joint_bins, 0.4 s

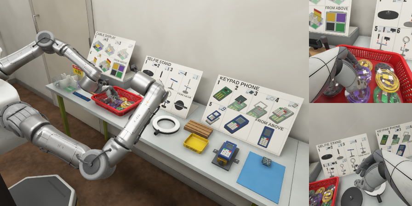R joints 11 81 34 86 -84 81 -140, 532 -532 239, 31 64 -71, 90 -44 0, 16, tips 16 35 134, 26 67 135, 7 67 135, -11 43 71. L joints 122 13 -103 84 -110 60 -28, 613 -220 29, 29 -50 -82, -87 -50 0, 21, tips 14 -25 134, 17 -77 135, 7 -47 80, -11 -43 71. Torso joints 535. Base. Camera -169 -1055 705, 70 48 -52, 59 -81 5

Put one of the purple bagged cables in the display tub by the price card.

128 128 128 128 128 128 128 38 128 128 128 128 128 128 128 128 128 128 128 128 128 128 128 128 128 128 128 39 129 125 128 128 132 128 128 128 128 128 128 128 128 128 128 128
